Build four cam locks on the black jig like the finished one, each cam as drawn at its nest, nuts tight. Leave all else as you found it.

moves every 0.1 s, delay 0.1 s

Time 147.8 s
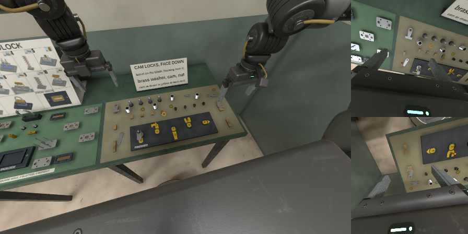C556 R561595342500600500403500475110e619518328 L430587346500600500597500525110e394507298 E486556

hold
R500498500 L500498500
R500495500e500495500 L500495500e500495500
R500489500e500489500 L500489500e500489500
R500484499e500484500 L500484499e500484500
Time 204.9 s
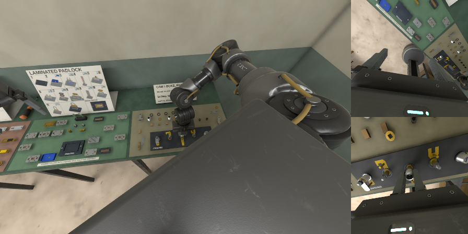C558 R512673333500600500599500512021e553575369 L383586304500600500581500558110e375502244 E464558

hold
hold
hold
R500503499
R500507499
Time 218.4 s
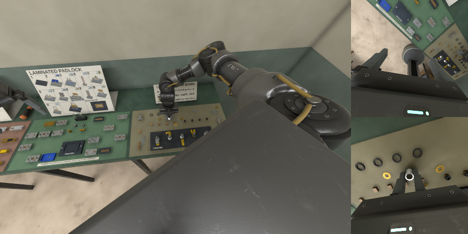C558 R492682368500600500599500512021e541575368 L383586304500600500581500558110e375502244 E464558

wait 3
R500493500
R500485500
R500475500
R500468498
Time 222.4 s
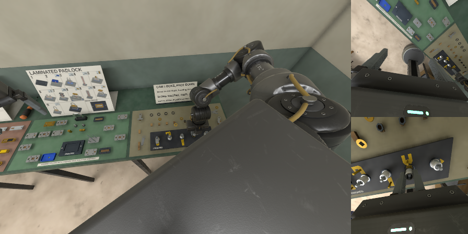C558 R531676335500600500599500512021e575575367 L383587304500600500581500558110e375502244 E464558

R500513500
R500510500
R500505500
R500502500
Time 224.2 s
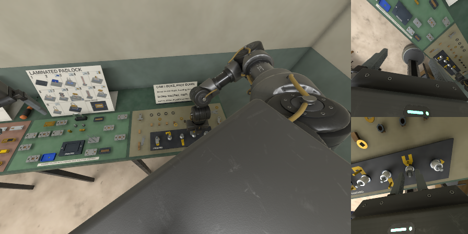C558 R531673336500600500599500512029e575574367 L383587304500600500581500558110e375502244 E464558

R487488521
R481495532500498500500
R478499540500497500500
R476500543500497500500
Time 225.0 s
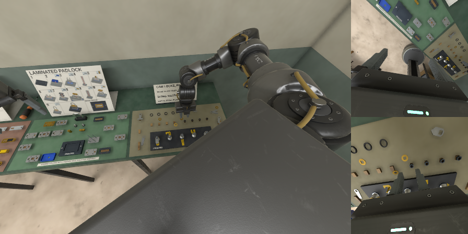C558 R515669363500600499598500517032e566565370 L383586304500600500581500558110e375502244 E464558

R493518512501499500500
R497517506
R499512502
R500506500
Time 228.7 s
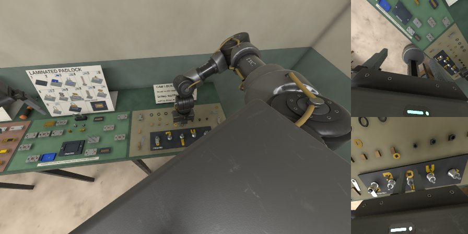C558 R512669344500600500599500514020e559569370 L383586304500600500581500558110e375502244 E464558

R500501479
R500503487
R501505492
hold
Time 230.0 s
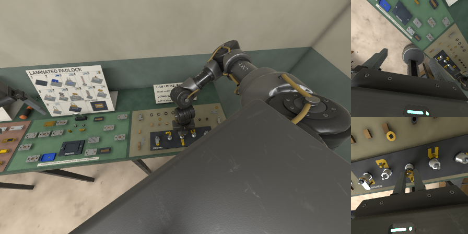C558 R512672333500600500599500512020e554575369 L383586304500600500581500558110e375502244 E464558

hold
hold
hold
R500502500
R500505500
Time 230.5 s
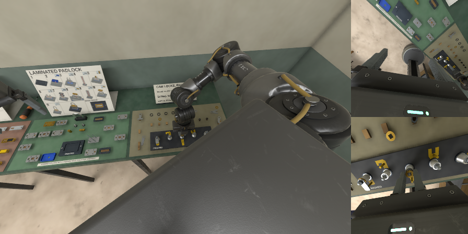C558 R512673333500600500599500512020e554576369 L383586304500600500581500558110e375502244 E464558

R500507499
R500506499
R500505500
R500504500
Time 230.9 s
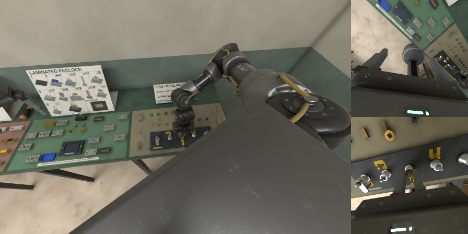C558 R512675333500600500599500512020e554577369 L383586304500600500581500558110e375502244 E464558

hold
hold
R500500500500501500510
R500500500500501500508
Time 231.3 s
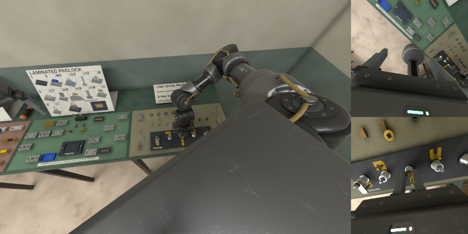C558 R512676333500600500599500512020e554578368 L383586304500600500581500558110e375502244 E464558

R500500500500500500500
hold
hold
R500500500
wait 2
R500493500e496492502
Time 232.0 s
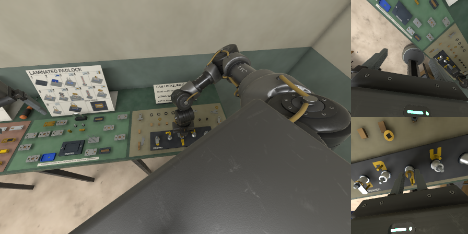C558 R512676333500600500599500512028e554578368 L383586304500600500581500558110e375502244 E464558

R499486501500500500503
R493483506
R486484513
R477489522500501499500
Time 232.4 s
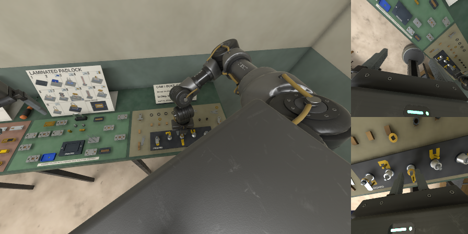C558 R509670336500600500599500512031e552572370 L383587304500600500581500558110e375502244 E464558

R469496528
R461499534500502500500
R458500538
R458500538
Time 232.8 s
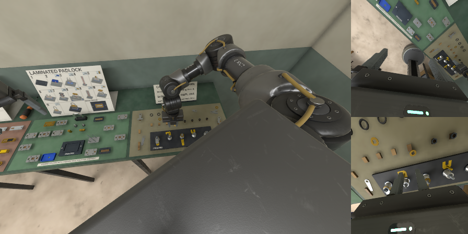C558 R496669348500600500600500510031e546570370 L383587304500600500581500558110e375502244 E464558

R460500536500501500500e470494497
R467500531e472495496
R474502525501501501500e478498496
R481510518501501501500
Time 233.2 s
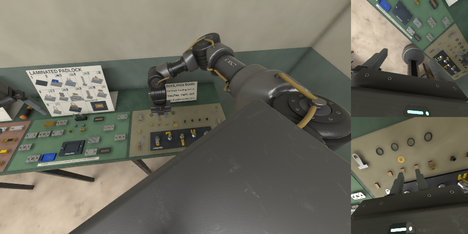C558 R480670363500600500600500508031e531568369 L383587304500600500581500558110e375502244 E464558

R487517511
R494517505
R499513502
R500507500
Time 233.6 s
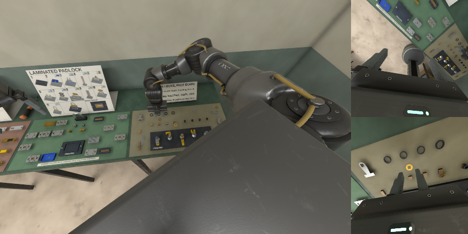C558 R476675366500600500600500508031e527572367 L383587304500600500581500558110e375502244 E464558

hold
hold
hold
R500505500500502500500
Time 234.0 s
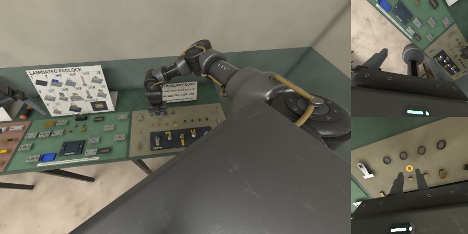C558 R476677366500600500600500508031e527573366 L383586304500600500581500558110e375502244 E464558

R500510500500504500500
R500513500500504500500
R500514501500504500500
R500513500
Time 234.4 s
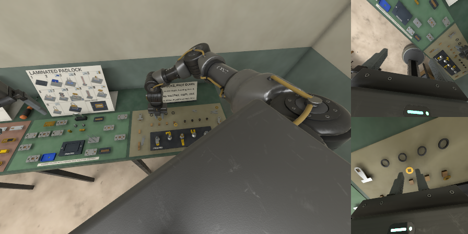C558 R476682367500600500600500502031e526577365 L383587304500600500581500558110e375502244 E464558

R500510500
R500506500
R500504499
R500502499
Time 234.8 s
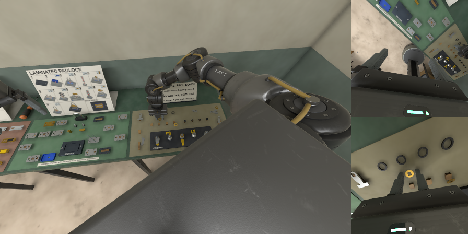C558 R476685367500600500600500501031e525579364 L383587304500600500581500558110e375502244 E464558

hold
R500500500500500500481
hold
hold
hold
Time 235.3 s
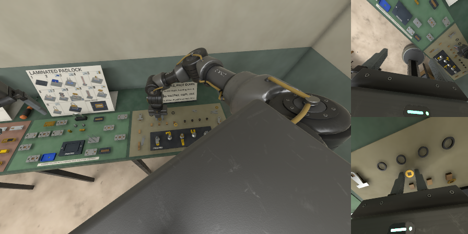C558 R476685366500600500600500501021e525579364 L383587304500600500581500558110e375502244 E464558

hold
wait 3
R500493500
R500485500
R500475500
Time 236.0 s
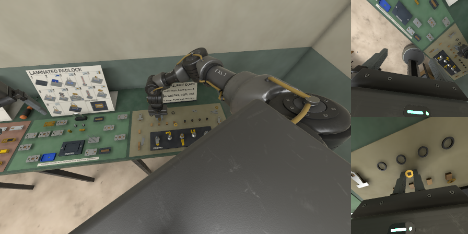C558 R476684366500600500600500501020e525578364 L383587304500600500581500558110e375502244 E464558

R501468499
R504469494500499500500
R507476486
R513486475500498500500
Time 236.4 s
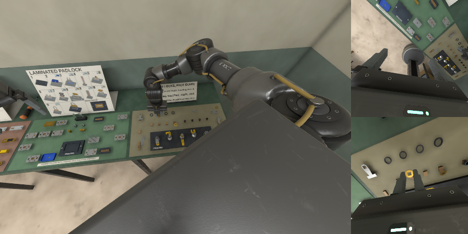C558 R476672365500600500600500502020e529571367 L383587304500600500581500558110e375502244 E464558

R517495466500497500500
R521500457499496499500e510501502
R524501452499496499500
R523500454500497500500
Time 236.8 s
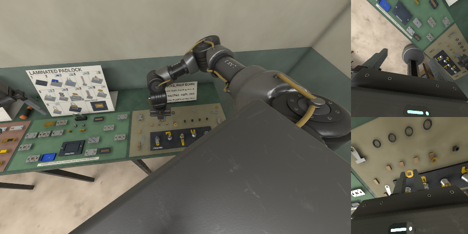C558 R483669352500600500600500506020e534570369 L383587304500600500581500558110e375502244 E464558

R520500460500497500500
R515500469
R511501478
R506503486499499500500
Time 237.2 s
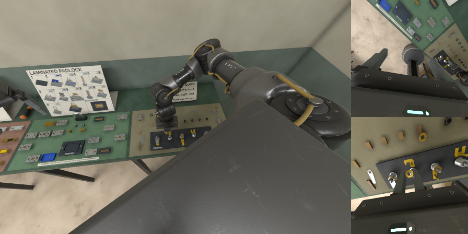C558 R492669334500600500599500510020e535574368 L383587304500600500581500558110e375502244 E464558

R503505493
R502504497
hold
hold
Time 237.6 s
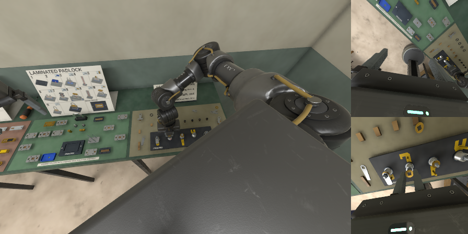C558 R494670331500600500599500511020e535575367 L383587304500600500581500558110e375502244 E464558

hold
R500502500
R500504500
R500504500
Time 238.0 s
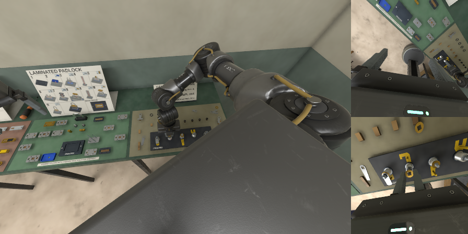C558 R494671331500600500599500511020e535576368 L383587304500600500581500558110e375502244 E464558

R500503500
R500503500
R500503500
hold
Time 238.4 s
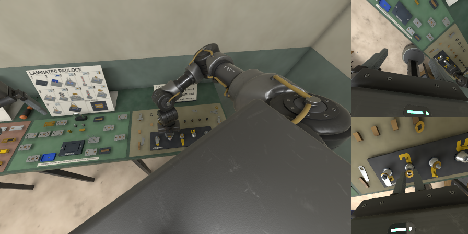C558 R494672331500600500599500511020e535577367 L383587304500600500581500558110e375502244 E464558

hold
hold
R500503500
R500506500
R501507499
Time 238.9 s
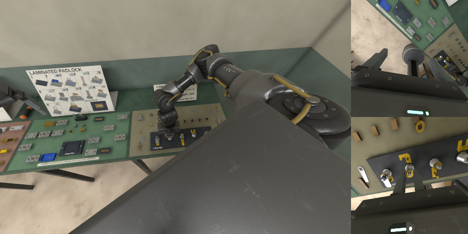C558 R494674331500600500599500511020e535577367 L383587304500600500581500558110e375502244 E464558

R500506500
R500504500
R500503500
R500502500
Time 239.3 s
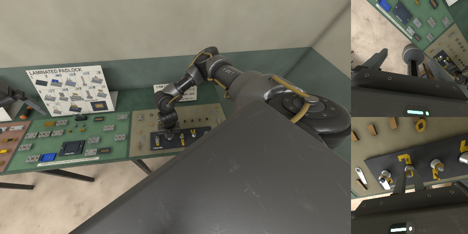C558 R494676331500600500599500511020e536579366 L383587304500600500581500558110e375502244 E464558

hold
hold
R500501500500500500510
R500501500500500500508
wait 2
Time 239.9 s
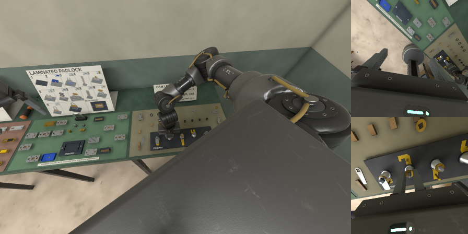C558 R494676331500600500599500511024e536580366 L383587304500600500581500558110e375502244 E464558

hold
hold
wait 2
R501493500501499500500
R502486502502499500504
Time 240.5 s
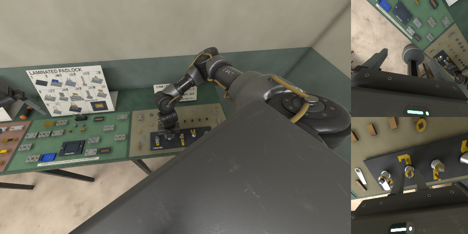C558 R494676331500600500599500511028e536580366 L383587304500600500581500558110e375502244 E464558

R505482508505497502500
R511483516508493503500e510483507
R517489525511490504500
R520496531514489505500
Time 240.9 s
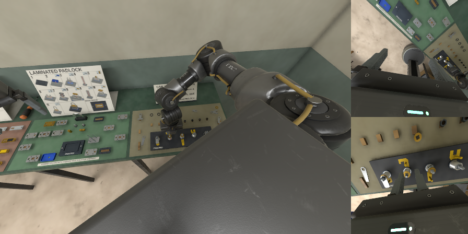C558 R497669336496600509598502519028e538575368 L383587304500600500581500558110e375502244 E464558

R520502532515489504500
R517507530515490503500
R508514523513491503500
R501520516511492502500
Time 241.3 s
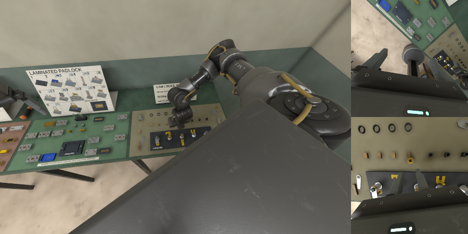C558 R504671348488595528594502534032e549574369 L383587304500600500581500558110e375502244 E464558

R498518511507495501500
R498512506504498501500
R498506503502499501500
hold
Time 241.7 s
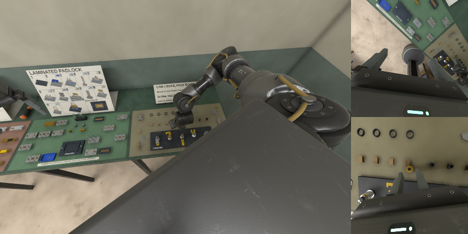C558 R504678353484592536592500540032e555580368 L383587304500600500581500558110e375502244 E464558

hold
hold
hold
R500503501498501500500
R499506503495502499500
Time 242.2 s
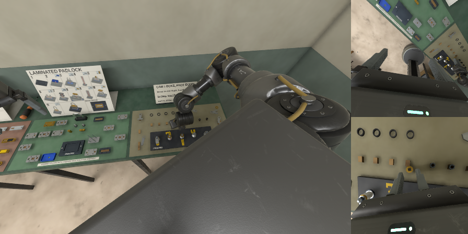C558 R504678353484592536591500540032e555580367 L383587304500600500581500558110e375502244 E464558

R498508504493502499500
R498509504493501499500
R499510503
R498508503
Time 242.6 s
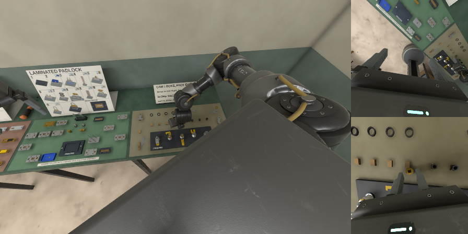C558 R503682355486595528592502538032e556581367 L383587304500600500581500558110e375502244 E464558

R498506502
R499504501
hold
hold
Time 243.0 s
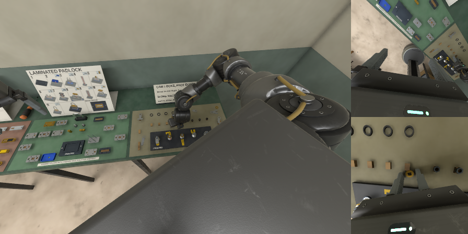C558 R503684355486595528592502538032e556582367 L383587304500600500581500558110e375502244 E464558

R500500500500500500480
hold
hold
hold
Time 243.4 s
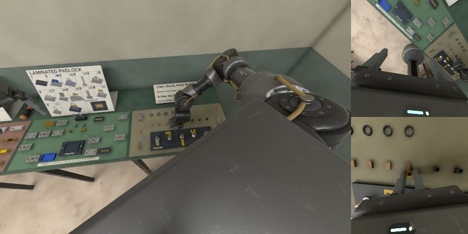C558 R503684355486595528592502538020e556582367 L383587304500600500581500558110e375502244 E464558

hold
hold
R500493500
R500485500e498489504
R500475500e497482506
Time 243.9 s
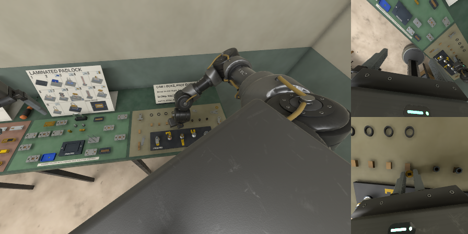C558 R502682355486595528592502538020e556581367 L383587304500600500581500558110e375502244 E464558

R501468499499501500500e498478507
R505468497497502499500
R510473493495503498500
R518484488492505497500
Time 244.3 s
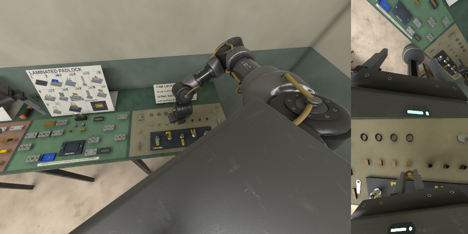C558 R505668354487596524593503536020e557570370 L383586304500600500581500558110e375502244 E464558

R526494482489507497500
R534499476485509496500
R539500472483510495500
R538501473484509495500
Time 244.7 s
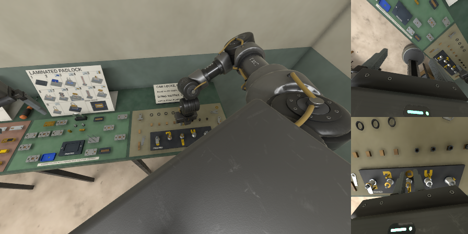C558 R516667346494599509597504525020e564569370 L383586304500600500581500558110e375502244 E464558

R533501476486508495500
R525501481490506496500e517498496
R519503486493505497500e513498497
R511506492496503498500
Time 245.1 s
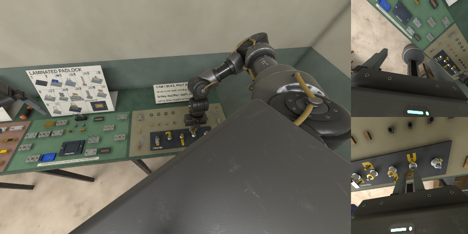C558 R529667337500600491599501514020e575568368 L383586304500600500581500558110e375502244 E464558

R505508497497501499500
R502506499
hold
hold
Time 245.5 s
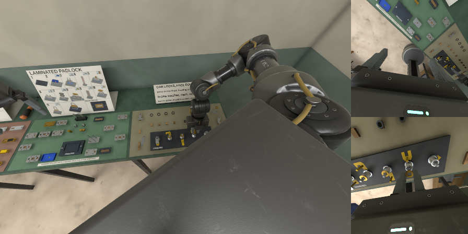C558 R531670335501599487599500512020e577569367 L383587304500600500581500558110e375502244 E464558

hold
hold
R499502500
R499505500
R500506500
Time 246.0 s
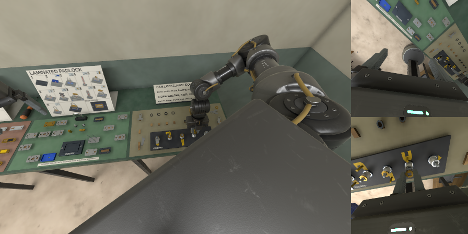C558 R531671335501599488599500512020e577569367 L383587304500600500581500558110e375502244 E464558

R501505500
R500503500
R500502500500501500500
hold
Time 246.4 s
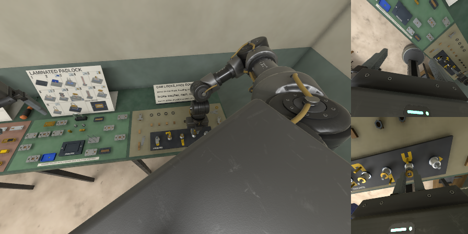C558 R531673335501599488599500512020e577571367 L383587304500600500581500558110e375502244 E464558

R500501500
hold
hold
R500502500
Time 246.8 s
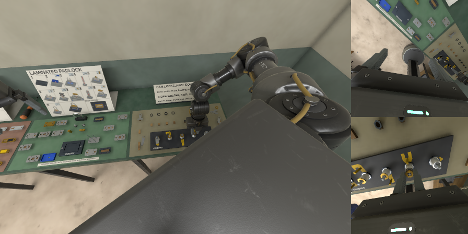C558 R531673335501599487599500511020e577571367 L383587304500600500581500558110e375502244 E464558

R500505500
R500506500
R500506499
R500505499
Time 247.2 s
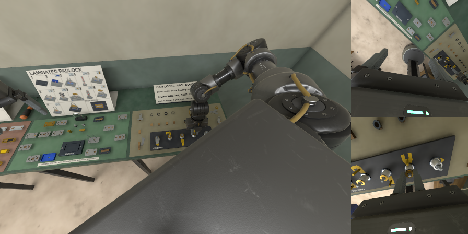C558 R531675335501599488599500512020e576572367 L383587304500600500581500558110e375502244 E464558

R500504500
hold
hold
R500500500500500500510
R500500500500500500508
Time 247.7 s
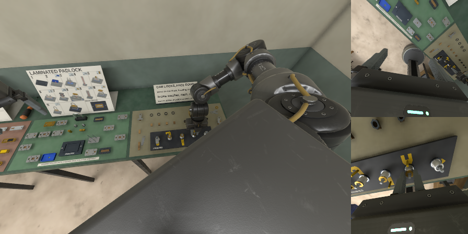C558 R531676335501599488599500512020e576573367 L383587304500600500581500558110e375502244 E464558

hold
hold
hold
hold
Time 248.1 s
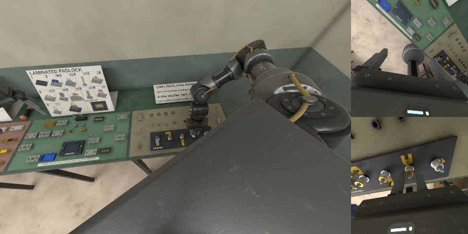C558 R531676335501599488599500512028e576573367 L383587304500600500581500558110e375502244 E464558

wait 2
R500494500
R502487501500500500503
R506483507501500500500
R512483514
